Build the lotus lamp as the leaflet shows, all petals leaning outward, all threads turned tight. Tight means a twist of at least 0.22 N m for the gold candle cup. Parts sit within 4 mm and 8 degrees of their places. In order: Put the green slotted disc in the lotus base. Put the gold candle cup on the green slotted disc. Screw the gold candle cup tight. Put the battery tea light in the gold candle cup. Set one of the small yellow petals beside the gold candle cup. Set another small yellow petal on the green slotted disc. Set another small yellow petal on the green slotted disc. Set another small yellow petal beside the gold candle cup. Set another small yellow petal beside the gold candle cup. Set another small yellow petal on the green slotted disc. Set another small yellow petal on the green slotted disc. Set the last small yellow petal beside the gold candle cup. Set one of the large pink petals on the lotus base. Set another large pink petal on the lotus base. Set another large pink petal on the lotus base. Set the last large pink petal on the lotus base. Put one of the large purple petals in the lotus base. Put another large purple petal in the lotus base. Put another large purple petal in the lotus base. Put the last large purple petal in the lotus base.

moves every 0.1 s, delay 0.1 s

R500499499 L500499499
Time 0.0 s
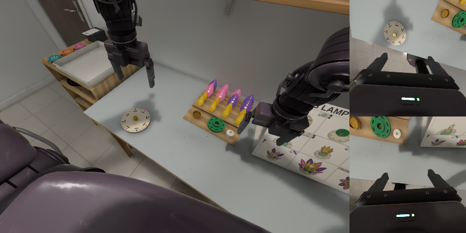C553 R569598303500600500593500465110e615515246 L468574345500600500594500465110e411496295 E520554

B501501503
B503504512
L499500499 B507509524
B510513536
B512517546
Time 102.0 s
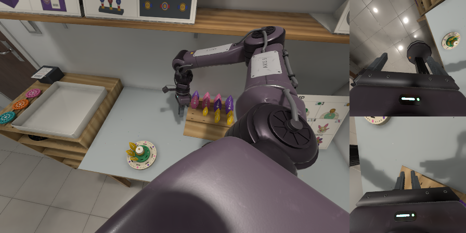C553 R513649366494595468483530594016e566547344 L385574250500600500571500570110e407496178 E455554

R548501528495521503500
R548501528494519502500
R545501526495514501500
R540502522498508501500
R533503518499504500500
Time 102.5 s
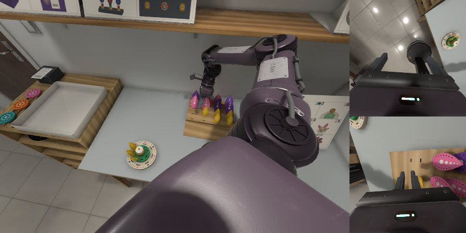C553 R539650382476591465516539591016e572550342 L385574250500600500571500570110e406496178 E455554

R527504515
R519505510e480505507
R512505505e487504504
R506502502
hold
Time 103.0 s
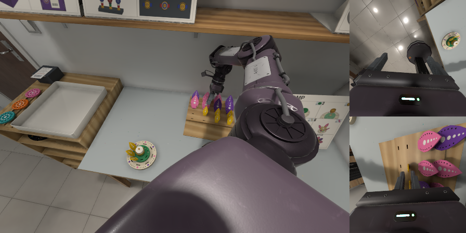C553 R553652389475590464519541589016e563553345 L385574250500600500571500570110e407496177 E455554

hold
hold
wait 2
R499499497
R498499496
hold
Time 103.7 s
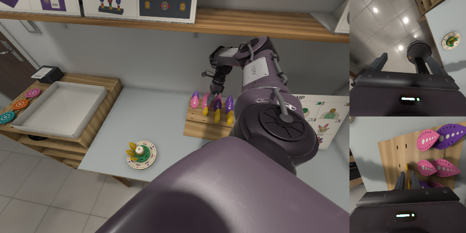C553 R553653389475590465519540590016e563553345 L385574250500600500571500570110e407496178 E455554

hold
R498508494
R495518490
R494521490
R494520491
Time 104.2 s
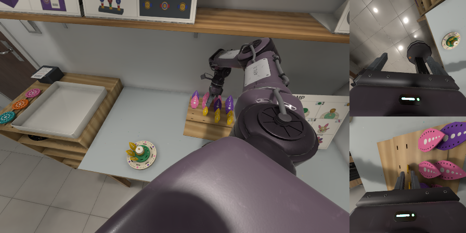C553 R552657387475590464519540590016e565554345 L385574250500600500571500570110e407496178 E455554

R496514492
R498507495
hold
R500500498
R500499498500501500484
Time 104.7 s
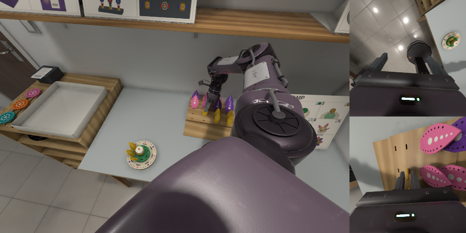C553 R550664385475590464519540590016e565557344 L385574250500600500571500570110e407496178 E455554

hold
hold
hold
hold
hold
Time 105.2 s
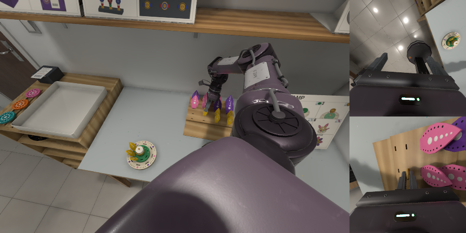C553 R550664385475590465520540589004e565557344 L385574250500600500571500570110e407496178 E455554

hold
hold
R500495498
R500491499
R500488499
R499485497
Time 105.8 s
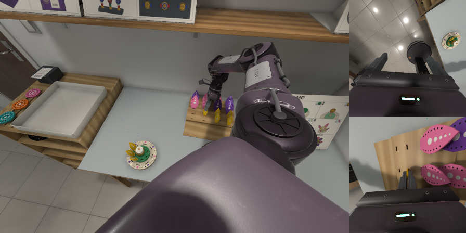C553 R550662385475590465520541589003e566556344 L385574250500600500571500570110e407496178 E455554

R491483487
R481482475501498501500
R470485465505489503500
R463490460510478506500
R462495462516467508500
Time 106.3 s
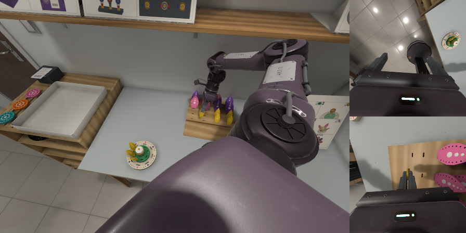C553 R539654373476591467507535593003e578551338 L385574250500600500571500570110e406496178 E455554

R464498466519458509500
R466499469519453508500
R467500471519452506500
R468500472518452504500
R469500471518452502500
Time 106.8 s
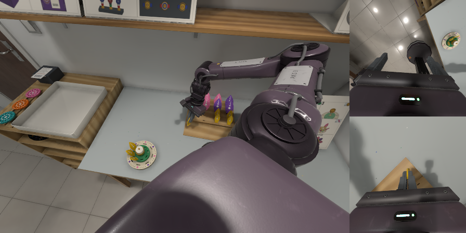C553 R520654356484598485430500571003e587550332 L385574250500600500571500570110e407496178 E455554

R468500470517452500500
R468500471516451498500
R469500471514451496500
R469500471513451494500
R469499472513451491500
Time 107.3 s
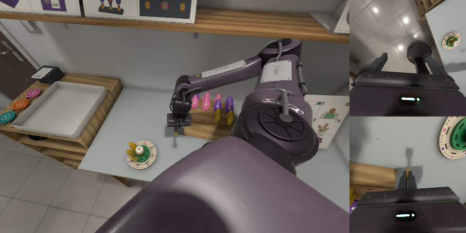C553 R502654341493600505402494482003e576551340 L385574250500600500571500570110e407496178 E455554

R469499472512451489500e429498524
R469499471511451488500e420495518
R469499472510452486500
R469499471509453483500
R467499470508454482500e408501484
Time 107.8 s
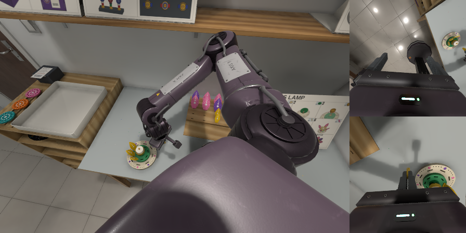C553 R485654326503597524460523412003e537551350 L385574250500600500571500570110e407496178 E455554

R465499467506460484500e411491473
R463499467505469487500e417483461
R467501470503482492500e434482459
R473502476501493497500e455485465
R480502486e474487476
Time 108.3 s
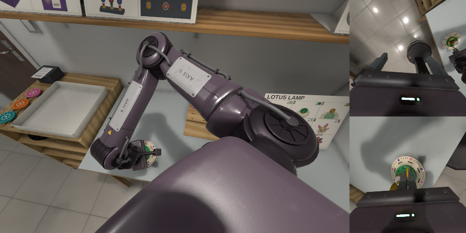C553 R466655310509592537521535409003e492546335 L385575250500600500571500570110e408496178 E455554

R487503493499500500500e484490483
R494502497e492495491
R499500500
hold
hold
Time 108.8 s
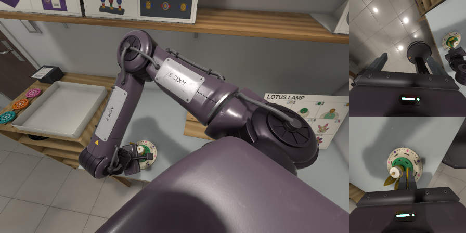C553 R461656307509593536521534408003e483542327 L385574250500600500571500570110e407496178 E455554

hold
hold
R502500500
R503500501
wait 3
R501502500
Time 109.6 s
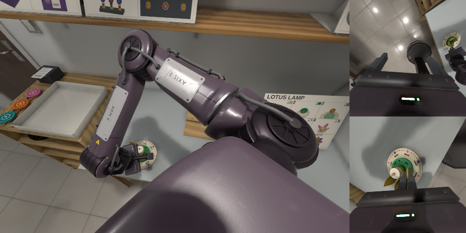C553 R461656307509593536521534408003e484542327 L385574250500600500571500570110e407496178 E455554

R501504500
R501505500
R501505500
R502506500
hold
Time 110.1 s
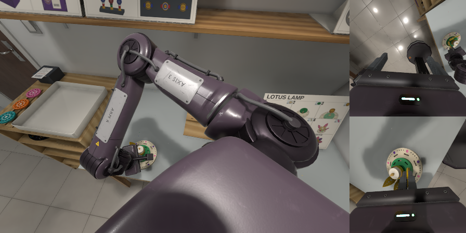C553 R460657308510592537521535409003e483543327 L385574251500600500571500570110e407496179 E455554

hold
R502500501
R502496501
R502495501
hold
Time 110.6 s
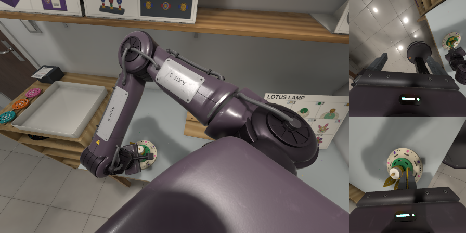C553 R461656307509593536521534408003e484542327 L385575251500600500571500570110e408496178 E455554

hold
hold
R500502499
R500505499
R501506500
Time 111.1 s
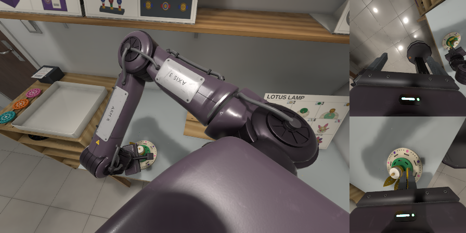C553 R461657307509593536521534408003e484542327 L385574250500600500571500570110e407496178 E455554

R502505500
hold
hold
hold
R503504499502500500500
R503507499504500501513
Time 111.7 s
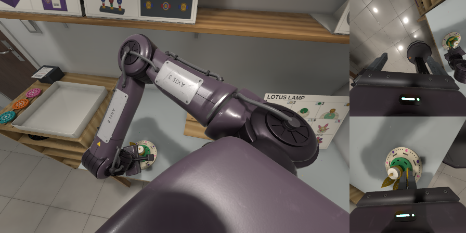C553 R461658307509593537521534408003e483544327 L385574250500600500571500570110e408496178 E455554

R503505499503500500500
hold
hold
R500499500
R500494498
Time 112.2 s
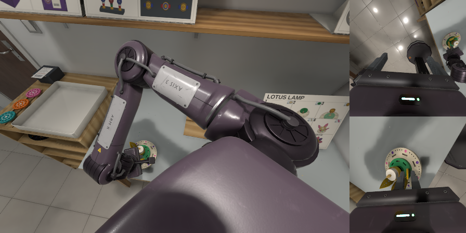C553 R461661307508591540521538410016e481546325 L385574250500600500571500570110e407496178 E455554

R500488495
R500482492
R501479491e497481494
R507479496e498476493
R516481504e506479502
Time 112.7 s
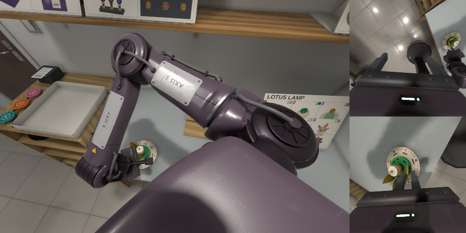C553 R460653304508591540521538410016e480540323 L385574250500600500571500570110e407496178 E455554

R527487514500504502500e519484518
R537492524498510505500e534493532
R544496530496522510500e552497544
R546500532494534514500
R544502529493541515500
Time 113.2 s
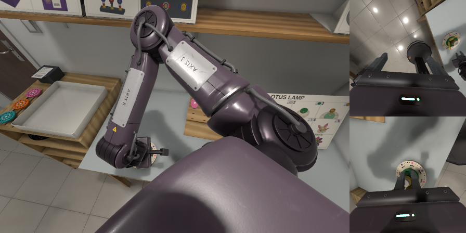C553 R476647313507593536501536407016e496533336 L385574251500600500571500570110e408496179 E455554

R540501527492545515500
R538501526492547514500
R539501525491547512500
R539501525491547510500e594512492
R539502526490547508500
